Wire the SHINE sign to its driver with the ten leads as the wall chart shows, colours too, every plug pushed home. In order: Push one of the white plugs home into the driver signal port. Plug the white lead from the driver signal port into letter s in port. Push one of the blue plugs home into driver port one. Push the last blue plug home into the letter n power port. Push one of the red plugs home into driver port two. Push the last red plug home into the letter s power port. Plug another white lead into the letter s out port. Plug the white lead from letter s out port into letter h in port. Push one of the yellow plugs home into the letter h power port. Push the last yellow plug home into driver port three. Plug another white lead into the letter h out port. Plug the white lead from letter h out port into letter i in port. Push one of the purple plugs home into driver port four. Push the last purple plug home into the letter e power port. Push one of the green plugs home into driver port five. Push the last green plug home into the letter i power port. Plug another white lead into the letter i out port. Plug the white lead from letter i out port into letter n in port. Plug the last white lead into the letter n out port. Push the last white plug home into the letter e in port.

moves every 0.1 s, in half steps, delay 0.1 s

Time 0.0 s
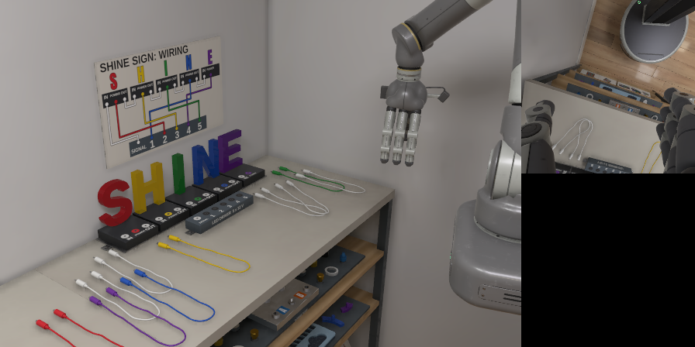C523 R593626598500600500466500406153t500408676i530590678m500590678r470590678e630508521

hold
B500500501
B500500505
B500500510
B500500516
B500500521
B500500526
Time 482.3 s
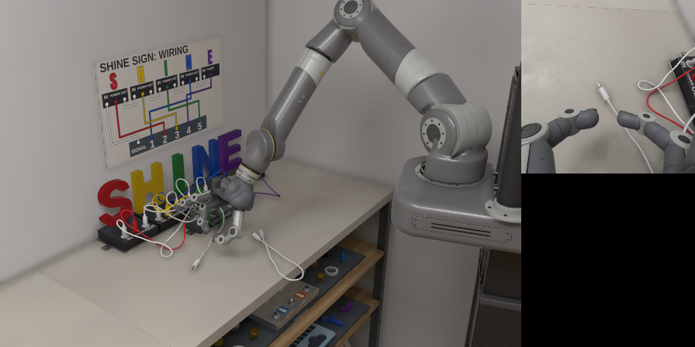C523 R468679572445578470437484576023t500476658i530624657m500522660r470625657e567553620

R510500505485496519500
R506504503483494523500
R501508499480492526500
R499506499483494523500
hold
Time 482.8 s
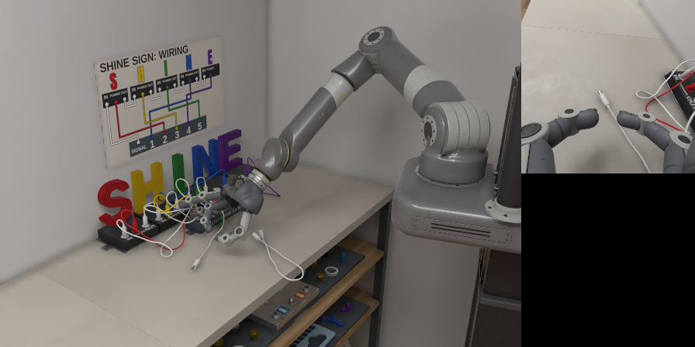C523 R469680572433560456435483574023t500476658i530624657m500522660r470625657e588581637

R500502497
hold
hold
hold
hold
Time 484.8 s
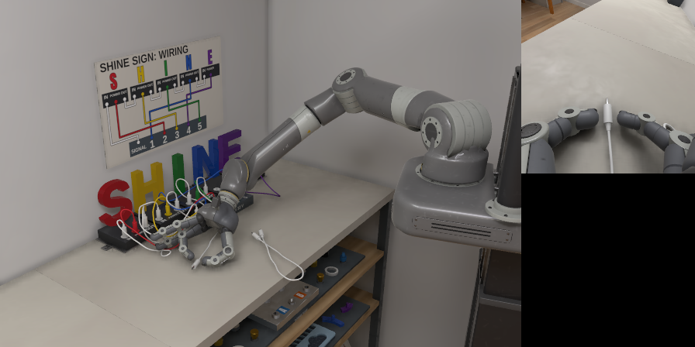C523 R459694565461556427408482535023t500476658i530625657m500522660r470625657e565598631

Rt500504500m500496500
Rt500505500m500495500
hold
Rt500504500m500495500
Rt500503500m500495500
Rt500503500m500495500
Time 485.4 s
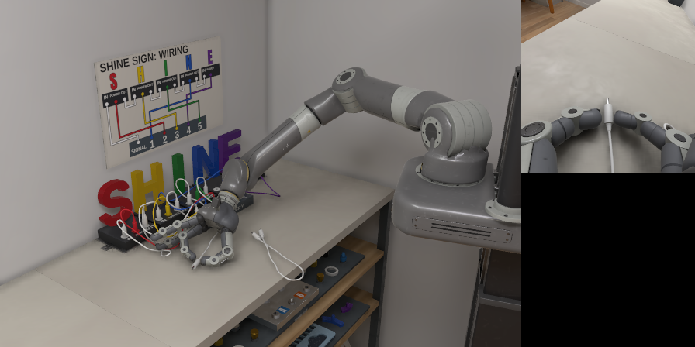C523 R459694565461556427408483535013t500480658i530625657m500516660r470625656e565598631

Rt500504500m500495500
Rt500504500m500495500
Rt500505500m500495500
Rt500500499m500499500
Rt500509495i500497503m500485491r500497502
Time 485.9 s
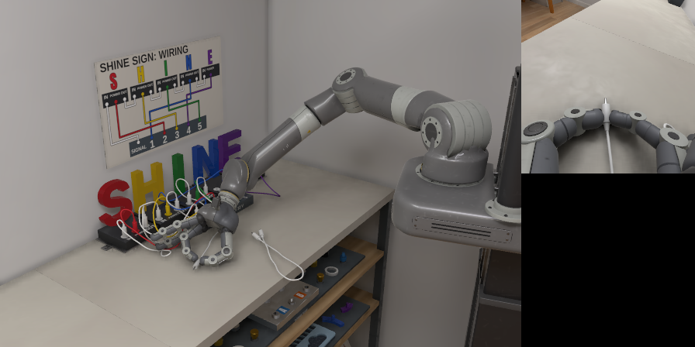C523 R459695565461556427408482535006t500483659i530625657m500511661r470625656e565598631

Rt500519488i500494505m500472479r500494505
Rt500525482i500493506m500463468r500493506
Ri500492506r500492506
Rt500526481i500492506r500492506
Ri500492506r500492506
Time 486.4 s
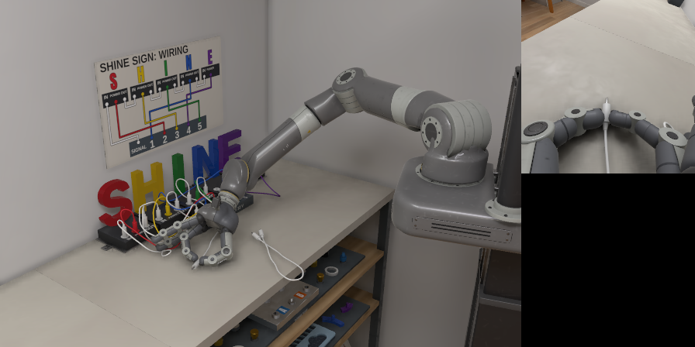C523 R459694565461556427408482535005t500483659i530616663m500511661r470620661e565599631

Ri500492505r500492506
Ri500508494m500462468r500507495
Ri500516488r500508493
hold
hold
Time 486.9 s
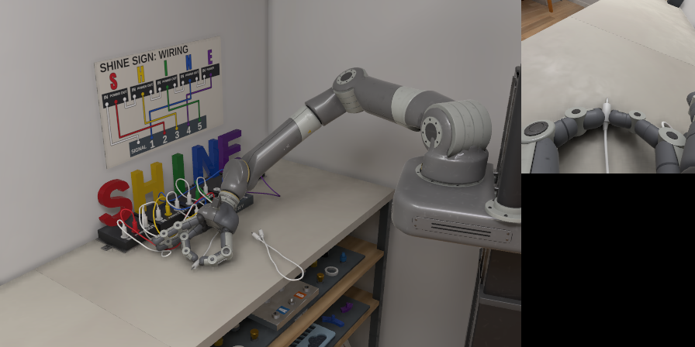C523 R459694565460556427408481535005t500483659i530622660m500511661r470624658e565599631

Rr500504496
hold
hold
hold
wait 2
R513498494
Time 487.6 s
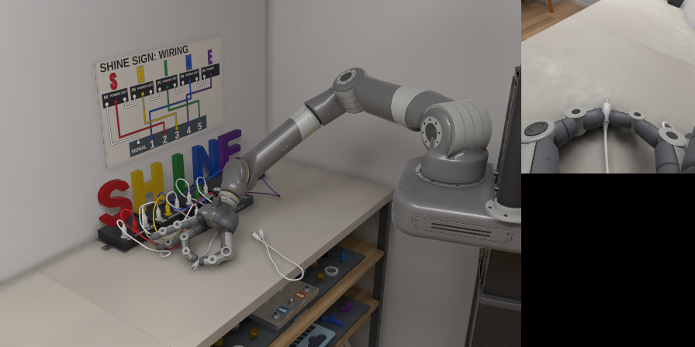C523 R459694565461556427408482535005t500483659i530626656m500511661r470623658e565599631

R529490487
R553478478
R568466476
R552452485
R526436498501500499500e534448507
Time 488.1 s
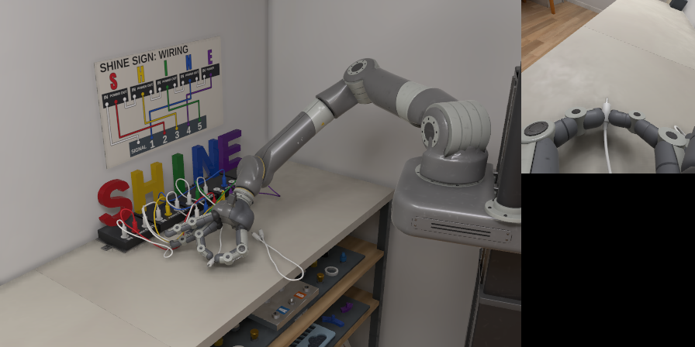C523 R472687561460556428409481536004t500483660i530626656m500511661r470624658e575590635

R516412512510504493500e531418499
R518400519517508489500e534392490
R512432513512506492500e524428491
Re507476496
hold
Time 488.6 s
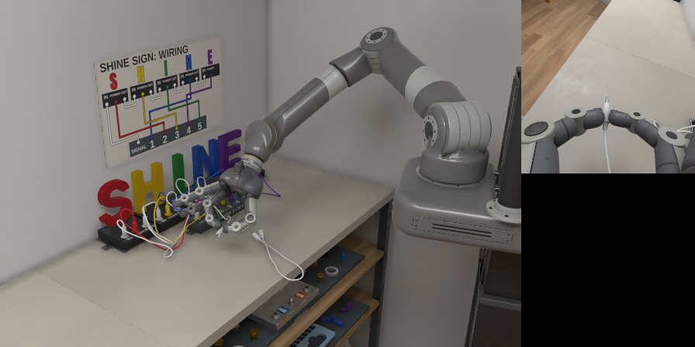C523 R475669564460565435409483539004t500483660i530626656m500511661r470624658e582572633

R499502501500500500500
R501498499
hold
hold
hold
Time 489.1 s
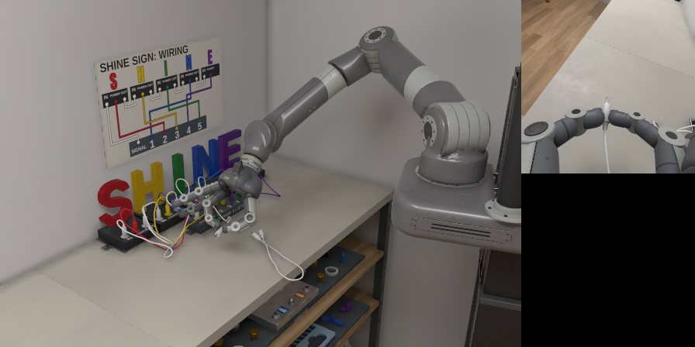C523 R475670564460565435409483539004t500483660i530626656m500510661r470624658e582571633

hold
R502480511510508493500e499452484
R505460523520516487500e493396460
R509452524523518484500
R506454524525518483500
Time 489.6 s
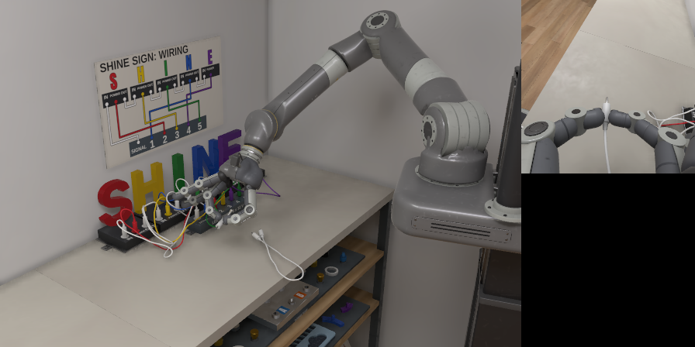C523 R476664567460573445412485544004t500483660i530626656m500510661r470624658e582561629

R503458530525522480500
R503462533524526478500
R503464536525528477500
R501464537525528477500
R500466541524534476500
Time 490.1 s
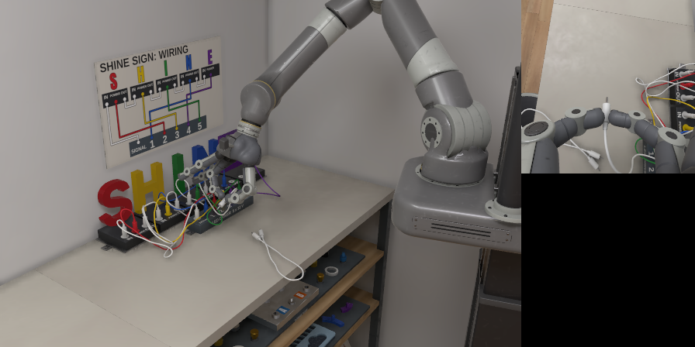C523 R477653578467591475423489563004t500483660i530626656m500510661r470624658e574525598

R499468547523540471500
R498470548523544468500
R495472556520554466500
R494472568517566460500e435514456
R492478575515576457500e424538482
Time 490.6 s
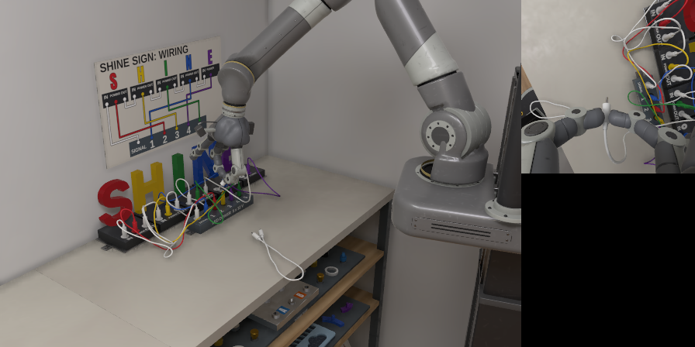C523 R477644593492600503459494591004t500483660i530626656m500510661r470624658e561518577

R492486578508580458500
R491492576500582462500
R492496575496582466500
R495500572491584470500
R495504572488584475500
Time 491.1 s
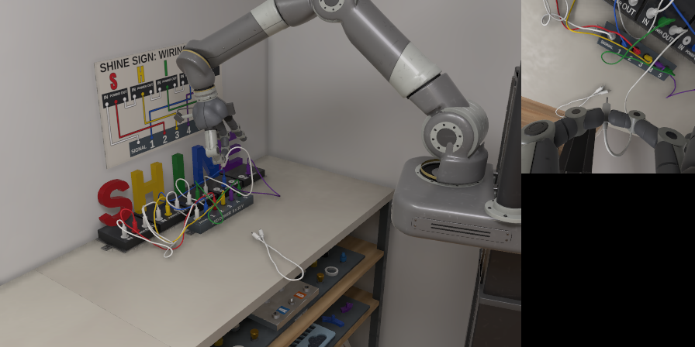C523 R475640614526596493535497594004t500483660i530626656m500510661r470624658e542537583

R497510571485586481500
R500514568484588485500
R503514568482588489500
R501516567483588494500
R500520565483588496500e532550568
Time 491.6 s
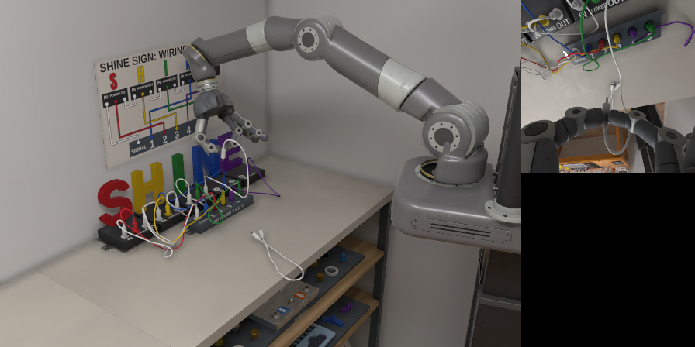C523 R474642631517589459593499537004t500483660i530626656m500510661r470624658e538560600

R500522562486588499500e544520560
R500524562489588502500e550492546
R499528558491588505500
R497534557493590507500
R496538558494592505500
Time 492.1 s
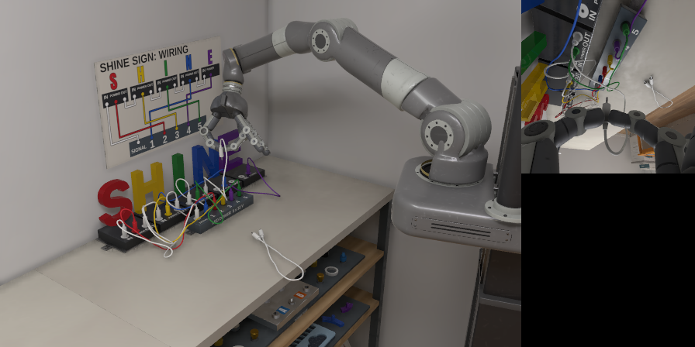C523 R472649647476584451589500455004t500483660i530626656m500510661r470624658e550558611

R496548561497586506500
R493560561498576504500
R489580559500554503500
R485598555501524501500
R485600543501506501500
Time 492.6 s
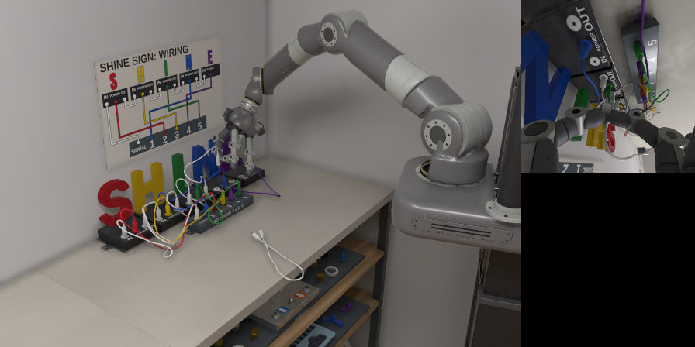C523 R468667664451582471551500414004t500483660i530626656m500510661r470624658e552561614

R488580525
R494550508
R500522500
hold
hold
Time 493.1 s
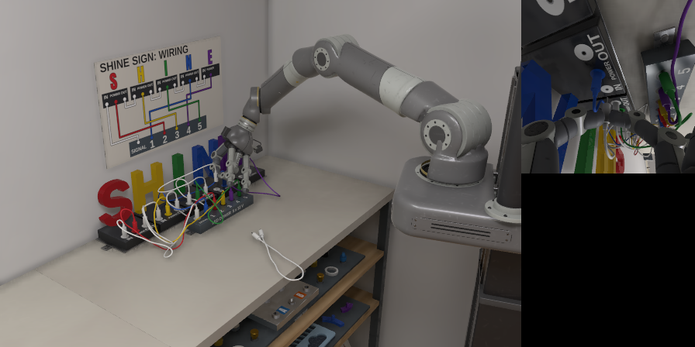C523 R466678667450582471550500414004t500483660i530626656m500510661r470624658e550572618

hold
hold
R500508500
R499514501
R500516500
R501512501
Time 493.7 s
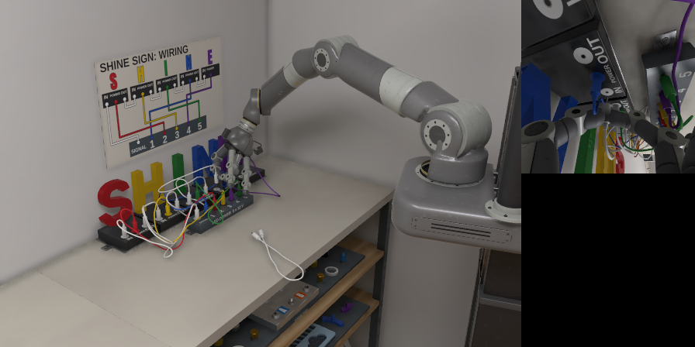C523 R466680667450582471550500414004t500483660i530626656m500510661r470624658e550574618

R501510501
R500510500
R500512500
R500512500
R501512499
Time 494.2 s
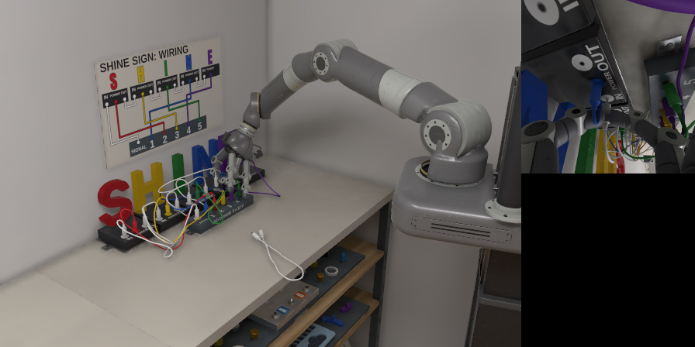C523 R466683667450582471550501414004t500483660i530626656m500510661r470624658e550576618

R501516499e505508506
R501520499
R501518501
R503520500
R501524499
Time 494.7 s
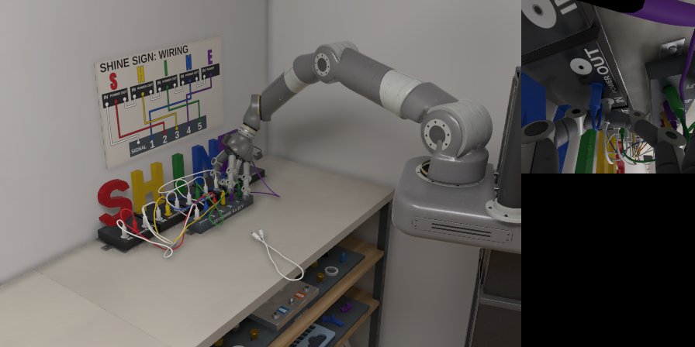C523 R466684667450581471551501414004t500483660i530626656m500511661r470624658e550577619

R501524499
hold
R501520499
R501518499
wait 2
R501514499t500497499i500499501m500499496r500501499
R501512499t500494499m500512499r500501498
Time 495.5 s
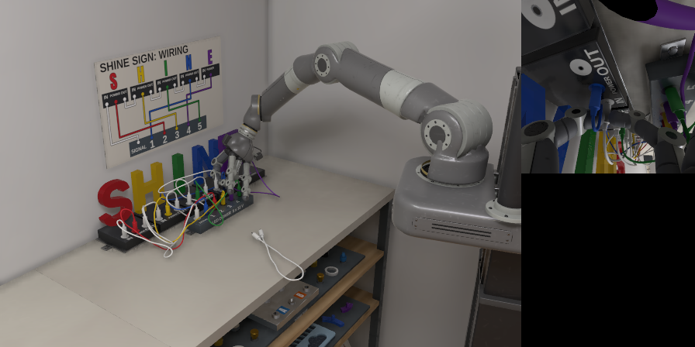C523 R466684667449581471550501414004t500483660i530626656m500510661r470624658e550577619

R500508500t500494498m500514498r500503497
R499498501t500495498r500504495
R501494501t500496499m500503501r500505494
R500496500501500499500t500499500m500498501r500505494
R497490500509500483500t500501501r500506494
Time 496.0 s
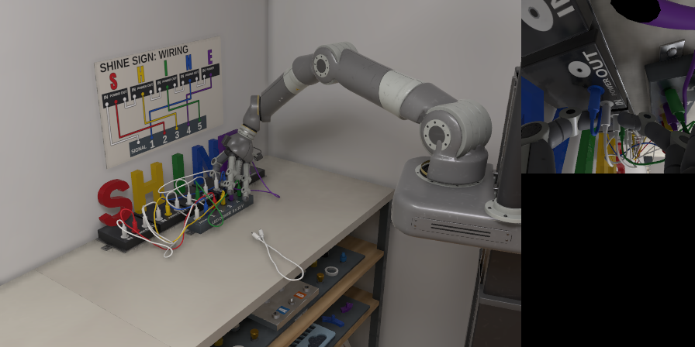C523 R466685667450582471550500414023t500477657i530625657m500522659r470623658e550577619

R493480498518500470500t500502501r500506493
R489472494523500463500r500505494
R490474495523500463500r500502498
R493484498514500477500
hold
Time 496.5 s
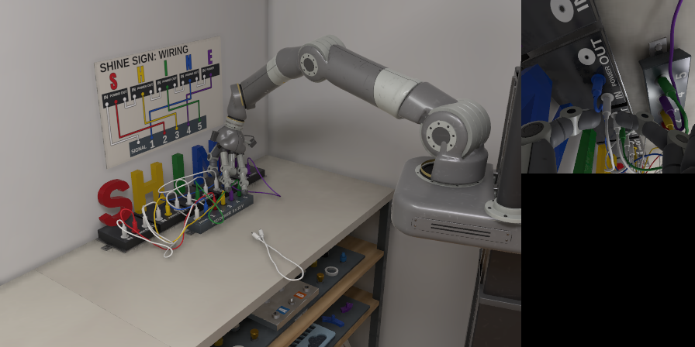C523 R466680667474596486550501413018t500479658i530625657m500520660r470624657e538572606

Rr500502498
hold
hold
R496498501500498497500t500503500m500496500r500501499
R494496500t500504500m500495500
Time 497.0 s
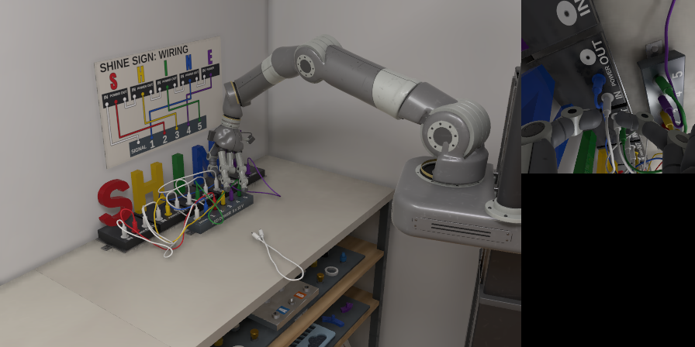C523 R466680667476596487550501413018t500479658i530625657m500520660r470623658e537572606

Rt500504500
R496500498499498499500t500504500m500495500
R496504498t500503500m500495500
R497510497t500503500m500495500
R497514497t500504500m500495500
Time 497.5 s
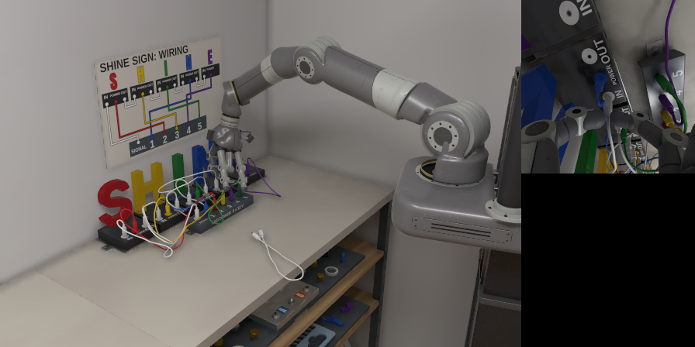C523 R465680667476596487550500413004t500485658i530625657m500512660r470623659e537573606

R497516497t500504500m500495500
R499518499t500502498i500499501m500495497
R500524497t500503498i500497502m500493497r500499500
R500530497t500503498i500496503m500492497r500498501
R500534500i500496503m500492497r500498502
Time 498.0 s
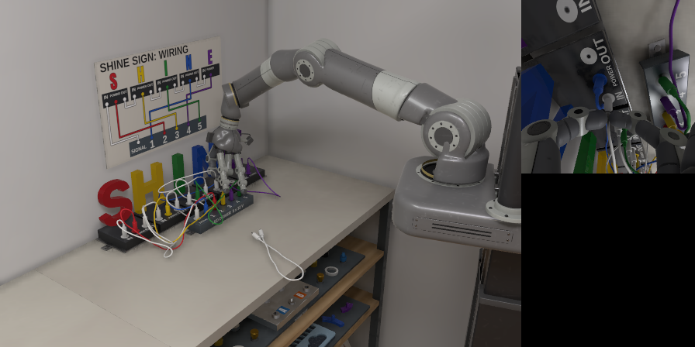C523 R465681667476596487550501414002t500486657i530623659m500511659r470622660e537574606

R500536500t500505499i500494505m500491497r500499501
hold
R499520499t500505498i500495504m500489496r500497502
R499518499
R499516499t500506498i500497502m500488495r500496504
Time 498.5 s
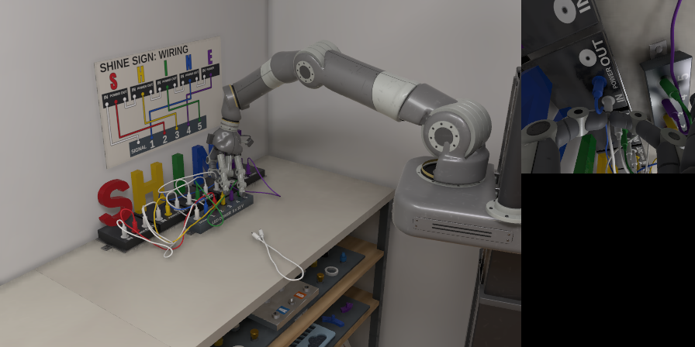C523 R465683667476596487550500414002t500487657i530616664m500511659r470622659e537575606

Rt500507497m500487494r500492506
hold
Ri500498502m500486493
Rt500508496m500485493r500492506
Rr500493505
R499514499t500504497i500501499m500491495r500496503
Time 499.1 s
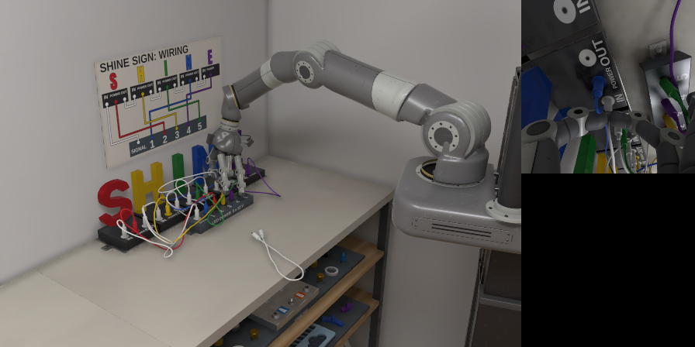C523 R465682667476596486550500414001t500487657i530614666m500511659r470620661e537575606

R499512499t500496500i500507494m500502499r500501499
R499508499t500490501i500511491m500510501r500504497
R497504500t500489502m500512501r500504497
Rt500488503m500510502r500503498
R497496503t500488503m500504500
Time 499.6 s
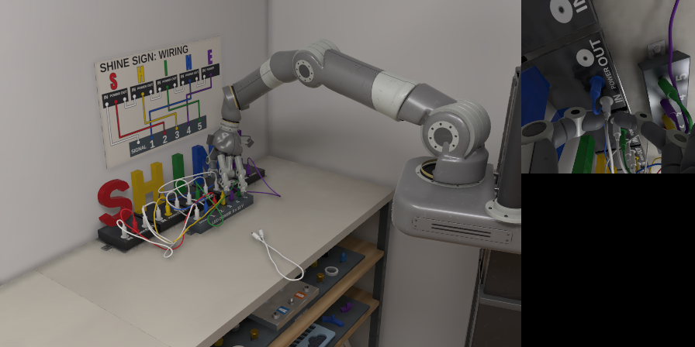C523 R465683666477596487550500413016t500482656i530624657m500521660r470625656e537574606

R498474504t500488503m500501500
R503442506t500490502r500499501
R508406500500496500500
R516390485499494496500t500497501
R526392469500490494500t500503499
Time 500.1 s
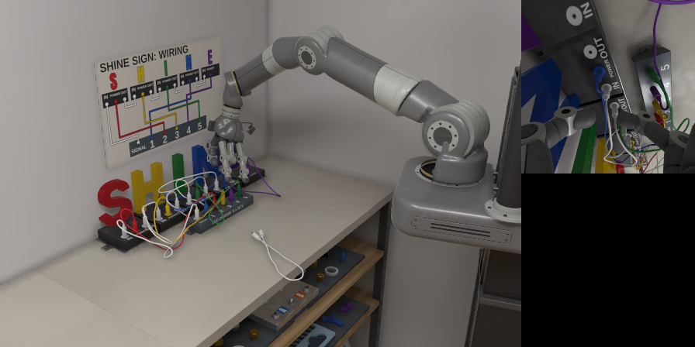C523 R467665666477596487551500414028t500471659i530624657m500522660r470625657e539561602

R529396455502482493500t500505499
R534408439500476492500e523418457
R539420427501472489500t500503500e525420453
R542438413502468487500
R543456401505464487500
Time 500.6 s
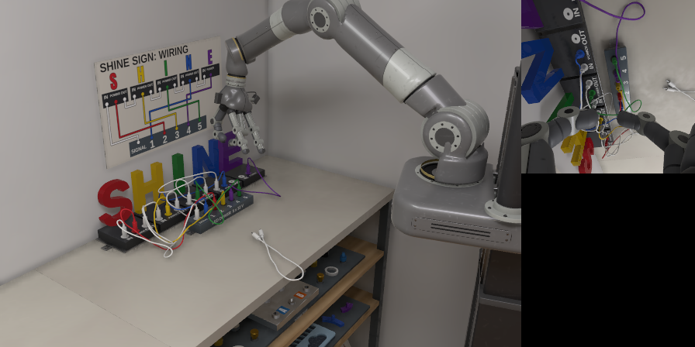C523 R477642649487598485569498428023t500475658i530624657m500522660r470625657e546537589

R544480394506462486500
R545498392506462486500
R544520394506462486500
R543538396508462488500
R540556404508464490500
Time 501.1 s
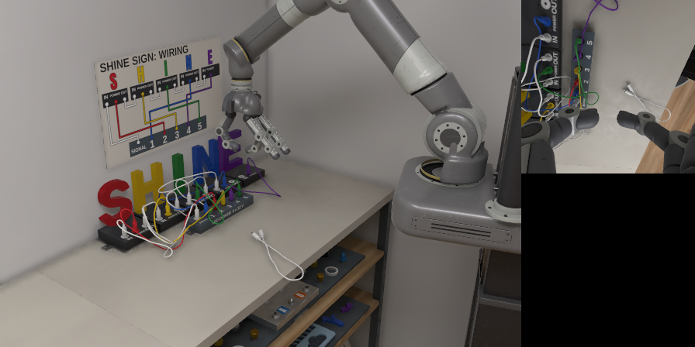C523 R490644620502600491590495456023t500476658i530624657m500522660r470625657e551522571

R536572415508468490500
R531588431506472492500e484506482
R525598445506476495500
R521606464504486496500
R515606478501494499500
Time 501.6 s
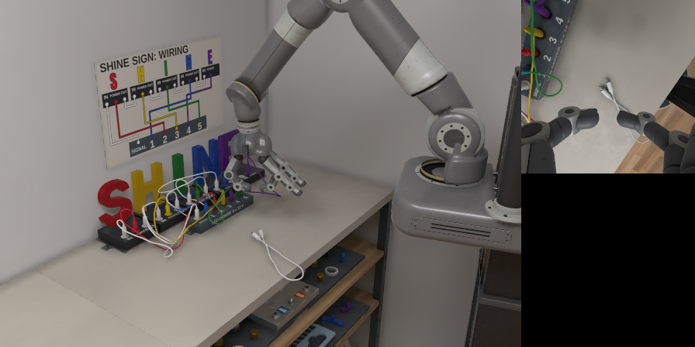C523 R498668603509600499597491479023t500476658i530624657m500522660r470625657e545526566

R509586492
R506558500500498500500
R503528503
hold
hold
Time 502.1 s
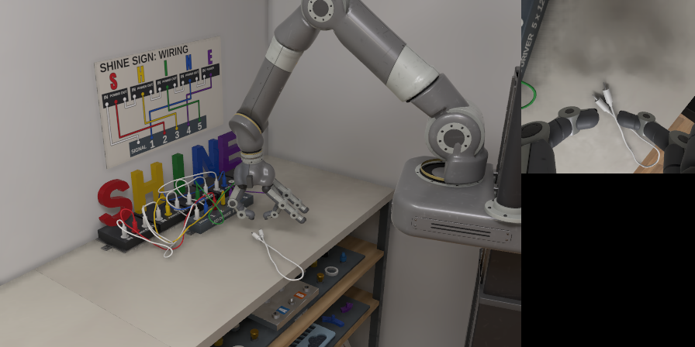C523 R499682602509600499598491480023t500476658i530624657m500522660r470625657e539533568

hold
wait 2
R505522512500504500500t500501499m500498499
R509544522499506501500t500506497i500497503m500489495r500497502
R507550523499506501500t500502499i500499500m500496499r500499500e486532535
R505546517t500508497i500497502m500488495r500498502e487530528
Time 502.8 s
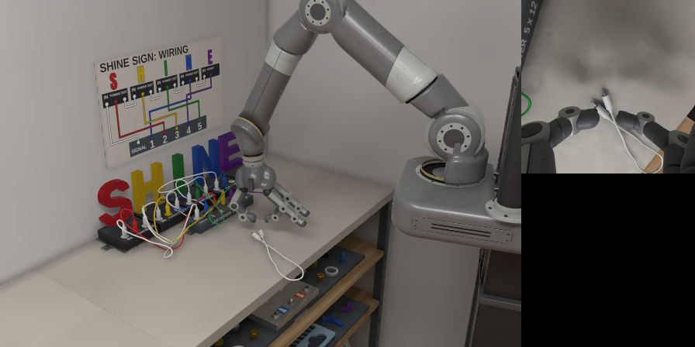C523 R501688605509600498597491477015t500478657i530623658m500517657r470623659e536538573

R503536506t500500501i500501499m500500502r500502498e488524516
R501526499t500499502i500503498m500505503r500502498
R500514497r500501499
R500506494t500498501m500505502r500505496
R499502493r500505496
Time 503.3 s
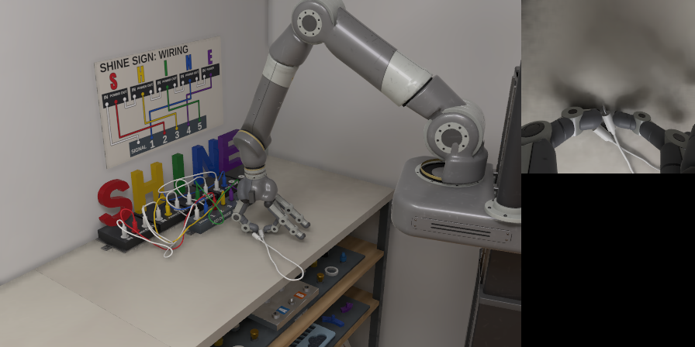C523 R501696606509600498597491477016t500479658i530625657m500518660r470621660e534542575

Rr500502498
R500500500500502500500
R500500500r500501499
hold
hold
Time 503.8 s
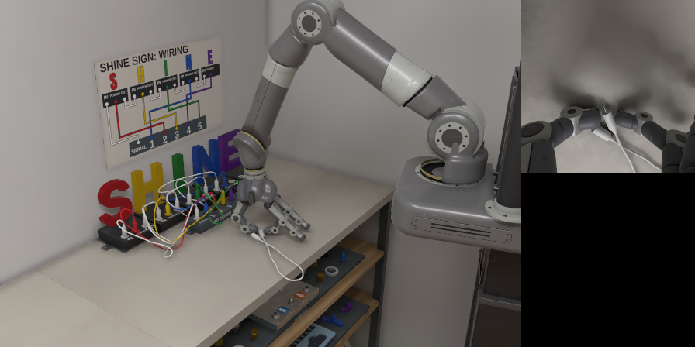C523 R501696606508600498597491476017t500478658i530625657m500519660r470623659e533542575

hold
hold
hold
hold
Rt500505500m500495500r500501499
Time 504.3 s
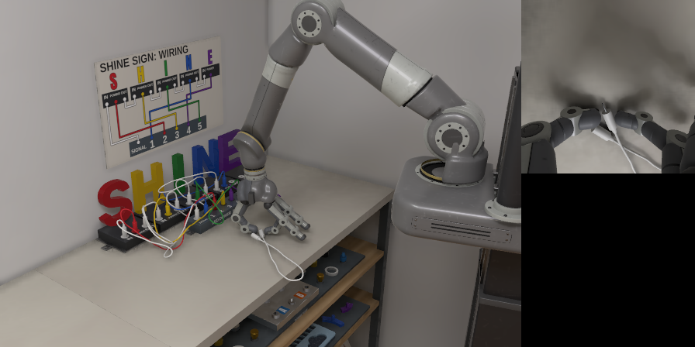C523 R501696606508600498597491476018t500478658i530625657m500519660r470624658e533542575

hold
Rt500505500m500495500
Rt500504500m500495500
Rt500501499i500499501m500496498r500501499
Rt500504497i500496504m500490494r500498502
